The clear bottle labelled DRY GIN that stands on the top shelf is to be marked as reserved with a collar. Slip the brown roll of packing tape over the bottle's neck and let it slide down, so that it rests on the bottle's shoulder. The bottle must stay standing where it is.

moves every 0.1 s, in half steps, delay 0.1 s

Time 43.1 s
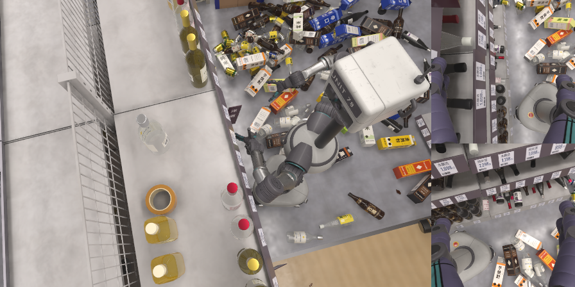C572 R557859431435576504496492600083t500450596i508549597m492549597e636824450 L525857373483573566599511513083t500550596i508451597m492451597e542800296

hold
R500498500 L500498500
R500492500e500494500 L500492500e500494500
R500486500e500486500 L500486500e500486500
R500480500e500480500 L500480500e501478502
R500474500e500474500 L500474500e501472502
R502468499e500468500 L500468500e500466500
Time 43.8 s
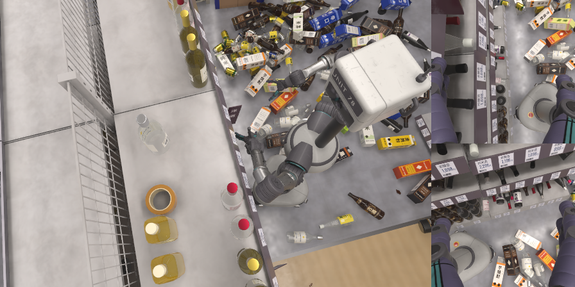C572 R557856431435576504496492600083t500450596i508549597m492549597e636821450 L525855373483573566599511513083t500550596i508451597m492451597e542798296

R502462499e500462500 L500462500e500462500
R500456500e500458500 L502456499e499462496
R500452500e499456498 L500450500e498464492
R499452498e499456498 L499452498e500464494
R500454500e500460500 L499454498e501462496
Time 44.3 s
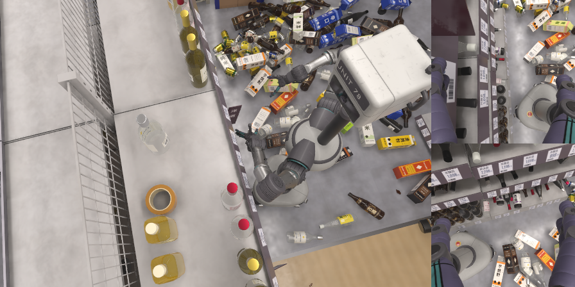C572 R557845431435576504496492600083t500450596i508549597m492549597e637811450 L525843373483573566599511513083t500550596i508451597m492451597e542788295

R500458500e500460500 L500458500e500460500
R500462500e500460500 L500462500e499460502
R500462500e500460500 L500462500e500460500
R500460500e500460500 L500458500e500460500
R500458500e500460500 L500456500e499460498
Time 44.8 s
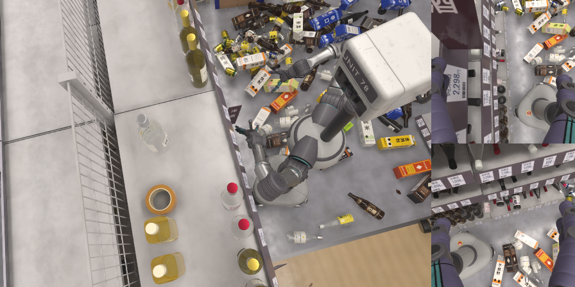C572 R557833431435576504496492600083t500450596i508549597m492549597e637799450 L525832373483573566599511513083t500550596i508451597m492451597e542777295

R500460500e500460500 L500460500e500458500
R500458500e500460500 L500460500e500460500
R502460499e500460500 L502460499e500460500
R502458499e500460500 L502458499e499460498
R500458500e500460500 L500458500e500458500
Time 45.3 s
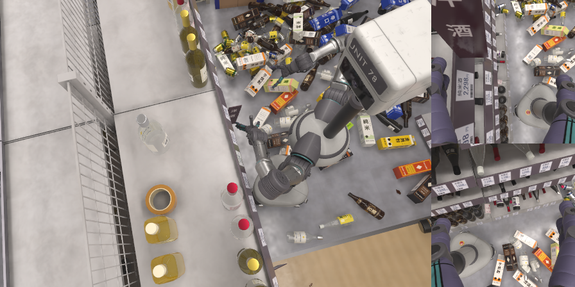C572 R557821431435576504496492600083t500450596i508549597m492549597e637786450 L525819373483573566599511513083t500550596i508451597m492451597e542764294

R500460500e500460500 L500460500e501458502
R500462500e500460500 L500462500e501458502
R500458500e500458500 L500458500e499460498
R500458500e500458500 L500458500e499460498
R500458500e500460500 L500460500e500460500
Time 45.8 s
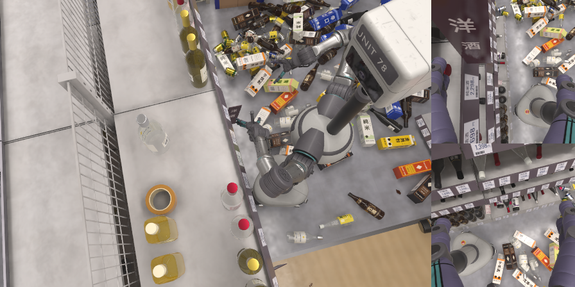C572 R557811431435576504496492600083t500450596i508549597m492549597e637777450 L525809373483573566599511513083t500550596i508451597m492451597e542755294

R500460500e500460500 L500460500e500460500
R500462500e500460500 L500460500e500458500
R500458500e500460500 L500458500e500458500
R502458499e500460500 L500458500e500458500
R502458499e500458500 L500456500e499460498
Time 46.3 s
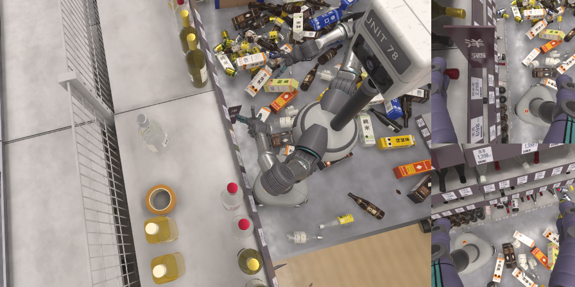C572 R557798431435575504496492600083t500450596i508549597m492549597e637763450 L525797373483573566599511513083t500550596i508451597m492451597e542741295

R499458498e500458500 L501460498e500458500
R499458498e498458501 L499460498e502458499
R500458500e500458500 L500456500e500460500
R500458500e500458500 L500456500e500460500
R500458500e500460500 L500458500e500458500
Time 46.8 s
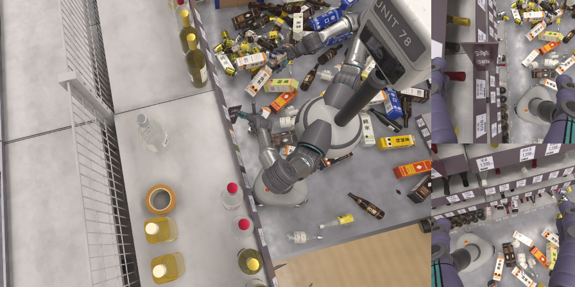C572 R557788431435576504496492600083t500450596i508549597m492549597e637754450 L525787372483573566599511513083t500550596i508451597m492451597e542732294

R500460500e500460500 L500460500e501458502
R500460500e500460500 L500462500e501458502
R500458500e500460500 L502460499e500460500
R502458499e500460500 L502458499e499460498
R502460499e500460500 L500460500e500458500
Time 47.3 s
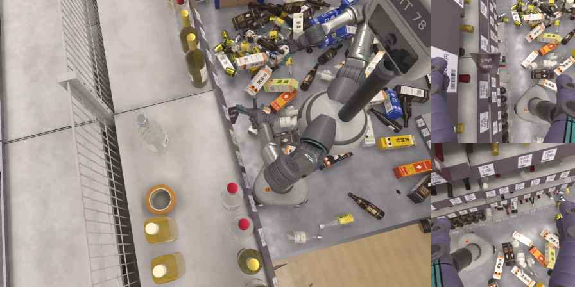C572 R557775431435576504496492600083t500450596i508549597m492549597e637741450 L525774373483573566599511513083t500550596i508451597m492451597e542719294

R500462500e500460500 L500460500e501458502
R500460500e500460500 L500460500e500460500
R500458500e500460500 L500458500e500460500
R500462500e500460500 L500460500e501458502
R500468500e500462500 L500466500e502456506
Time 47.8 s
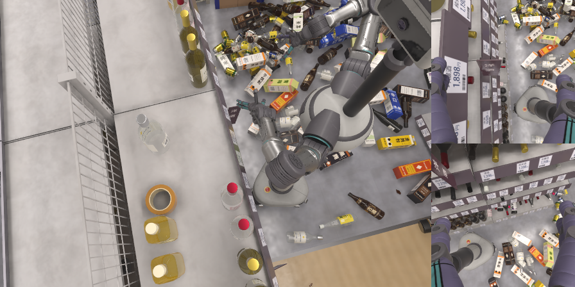C572 R557765431435576504496492600083t500450596i508549597m492549597e637732450 L525764373483573566599511513083t500550596i508451597m492451597e542710295

R500472500e499466502 L500474500e500458508
R500480500e499476502 L500480500e502470506
R500486500e500486500 L502488499e501484502
L502494499e499496498
Le499500498
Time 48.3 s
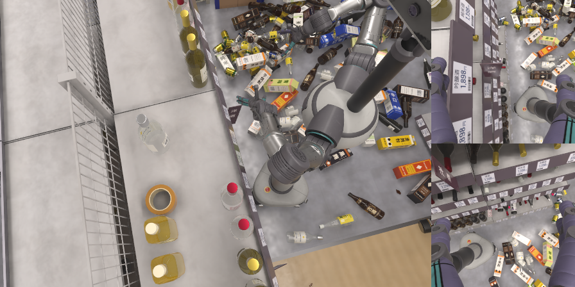C572 R557759432435576503496492600083t500450596i508549597m492549597e636724451 L525758373483573566598511513083t500550596i508451597m492451597e542700296

hold
hold
L475506501498494501500t500497500i500503500m500503500
L448516499496488501500t500494500i500506500m500506500
L427520486493480504500t500491500i500509500m500509500
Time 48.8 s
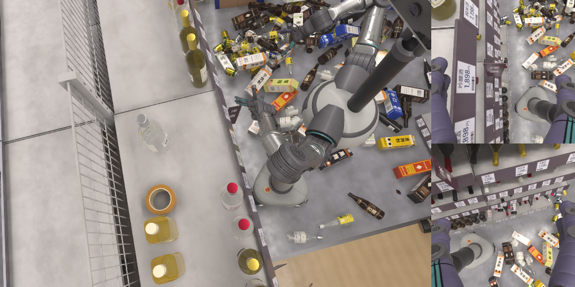C572 R557759431435575504496492600083t500450596i508549597m492549597e636724451 L521759373481574565598512516083t500548596i508453597m492453597e541700297

L414520472489472505500t500490500i500510500m500510500
L412516458487468506500t500490500i500510500m500510500
R501498498 L414512449487468506500t500492500i500504500m500504500e493504504
L418508443489468505500i500504500m500504500e492506500
L421508440490468507500t500499501i500503500m500503500e494504502
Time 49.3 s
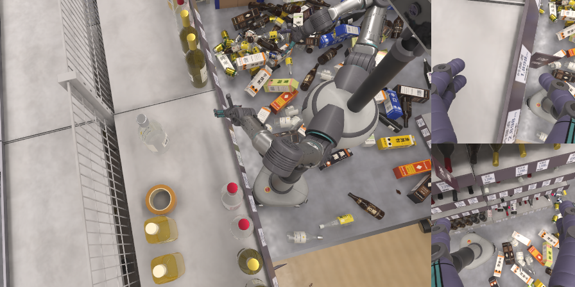C572 R557759431435576504496492600083t500450596i508549597m492549597e636724450 L498764363462578549590519540059t500535596i508465597m492465597e539701301

L425506437488468508500t500488500i500515499m500515499e493504504
L426504435487468506500t500503500i500501500m500501500
L429504432489468505500t500501499i500499500m500499500
L431504431489468505500t500504499
L432502428487468506500t500500499e485510507
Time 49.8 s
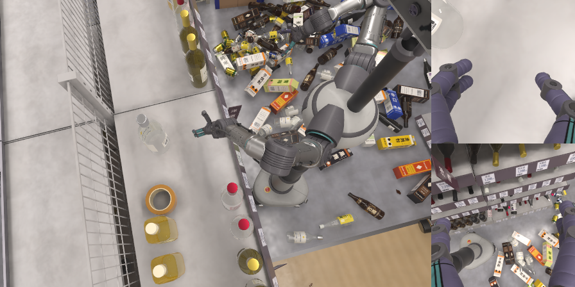C572 R557759431435576504496492600083t500450596i508549597m492549597e636724450 L477766344446580526573529562052t500533597i508469597m492469597e536702301

L436502425487468506500e483514505
L437504423487468506500e481514508
L441504422487468506500e480518508
L444504419489468505500e479520506
L447504416490468507500e476524505
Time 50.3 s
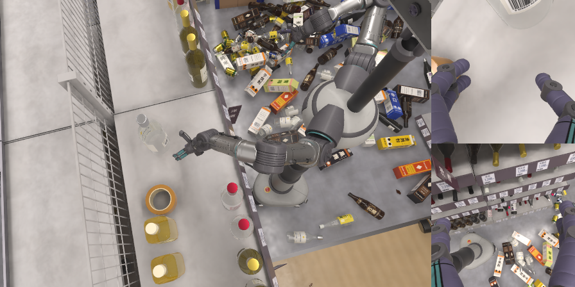C572 R557759431435576504496492600083t500450596i508549597m492549597e636724450 L459767323438578499549541577053t500533596i508468597m492468597e531706303

L453506414488468508500e476526503
L460508416489470505500
L475506430490476503500
L489506449492484502500
L496504474497492503500
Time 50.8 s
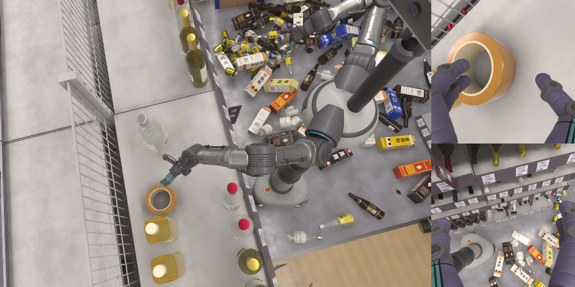C572 R557759431435576504496492600083t500450596i508549597m492549597e636724450 L449769302437574475526550583053t500533596i508468597m492468597e525713303

L500500492
hold
hold
L491512492t500498500i500501500m500501500
L480526483t500495500i500505500m500505500
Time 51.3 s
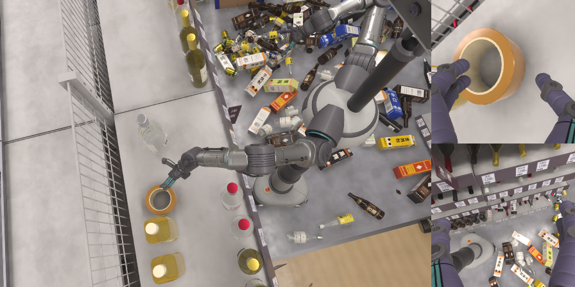C572 R557759431435576504496492600083t500450596i508549597m492549597e636724450 L448769299437573473524551583053t500533596i508468597m492468597e525714303

L480532483t500495500
L488534489i500505500m500505500
L494534493t500497500i500505500m500505500
L497532497500498500500t500497500i500505500m500505500
L499530498t500495500i500505500m500505500
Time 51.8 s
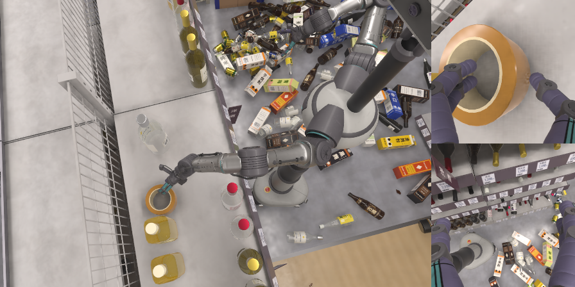C572 R557759431435576504496492600083t500450596i508549597m492549597e636724450 L444779296437573473524551583040t500527596i508475597m492475597e520722304

L499528498t500495500i500505500m500505500
L500526500t500495500i500505500m500505500
L500522500t500495500i500505500m500505500
L500512500t500495500i500506500m500506500
L502504499t500495500i500506500m500506500
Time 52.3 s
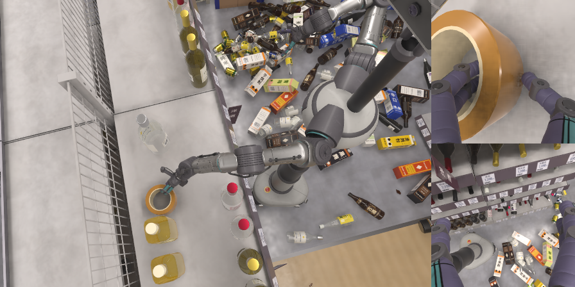C572 R557759431435576504496492600083t500450596i508549597m492549597e636724450 L444785296437573473523551583027t500520596i508481597m492482597e519725306

Lt500495500i500501500m500506500
Lt500495500m500506500
Lt500499500m500506500
Lt500499499i500503499m500501499
Lt500490496i500510497m500508497
Lt500480491i500517494m500514493
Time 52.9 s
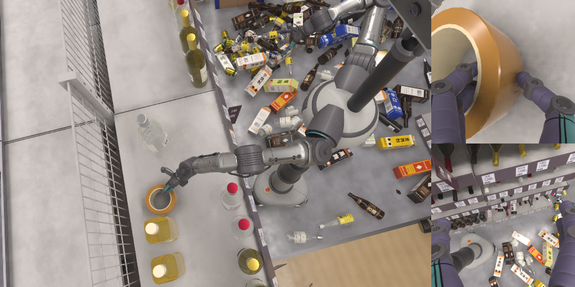C572 R557759431435576504496492600083t500450596i508549597m492549597e636724450 L444786296437573473523551583020t500516596i508483597m492488597e518725306

Lt500475487i500520492m500518491
hold
Lt500478488
Li500519492
hold
hold
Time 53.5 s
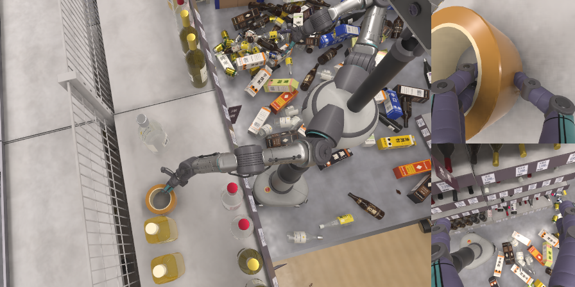C572 R557759431435576504496492600083t500450596i508549597m492549597e636724450 L444786296438573473523551583015t500513595i508485597m492490596e518725306

L500498500
hold
hold
L501480502
L504458505
L505434511500502500500e520468482
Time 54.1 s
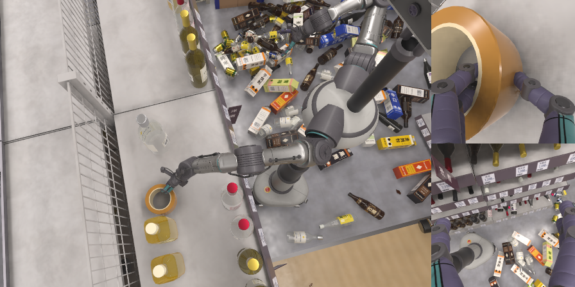C572 R557759431435576504496492600083t500450596i508549597m492549597e636724450 L444784296438573473523551583015t500513595i508485597m492490596e519724305

L507414517498504501500
L511404524498508501500
L513400529499514502500
L512398534499518504500
L513398536497518505500
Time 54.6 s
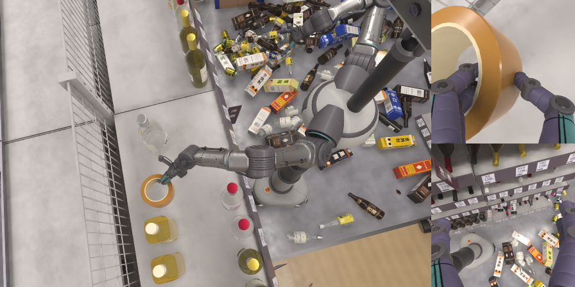C572 R557759431435576504496492600083t500450596i508549597m492549597e636724450 L446762301435573477529551581015t500513595i508485597m492490596e526713302

L513400538497520503500e526474490
L512402540497522503500
L511404545499524504500
L513406548500526506500
L513410550498528507500
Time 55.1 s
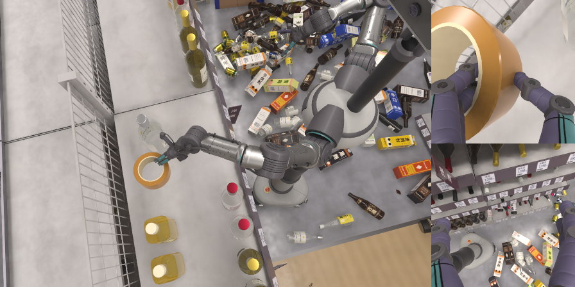C572 R557759431435576504496492600083t500450596i508549597m492549597e636724450 L449735312429570490542553573014t500513595i508485597m492490596e533706300

L511418551497528505500
L507434544499524504500
L504454534499518504500
L501476518499510502500
L502492506
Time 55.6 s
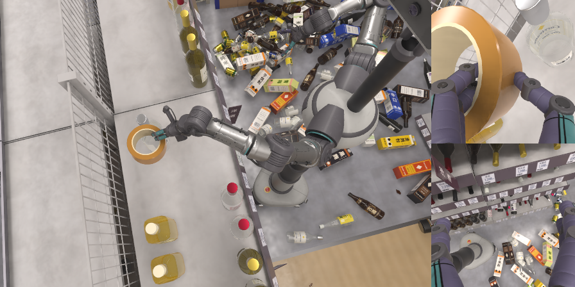C572 R557759431435576504496492600083t500450596i508549597m492549597e636724450 L452715325426567506555556561014t500513595i508485597m492490596e534703305

hold
hold
L494496521500506500500
L487494546500512500500
R501500502 L485496561500518500500
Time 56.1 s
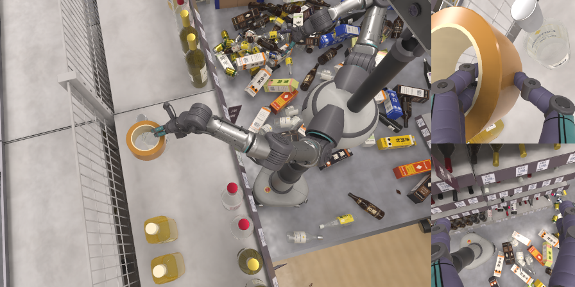C572 R557759431435576504496492600083t500450596i508549597m492549597e636724450 L451714328426567508557556559014t500513595i508485597m492490596e533704307

L486500563499522498500
L485508555499524498500
L487516546499522498500
L491528532501518498500
L493540519501514498500
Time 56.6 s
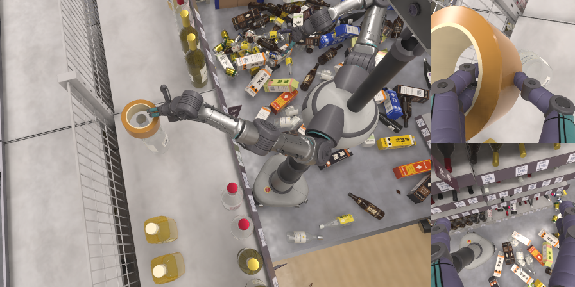C572 R557759431435576504496492600083t500450596i508549597m492549597e636724450 L447716343430568522569555547014t500513595i508485597m492490596e526710319

L496550507501510496500
L498554501501506496500
L499556498501502496500
L500558500501500496500
L500554500e494512479
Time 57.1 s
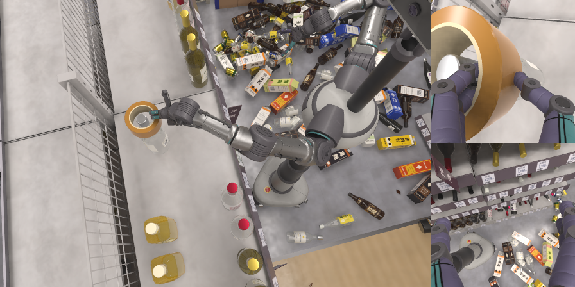C572 R557759431435576504496492600083t500450596i508549597m492549597e636724450 L446730346435571529575552542014t500513595i508485597m492490596e524712314

L499546498e494512479
L499534496
L499524496
L500512500
hold
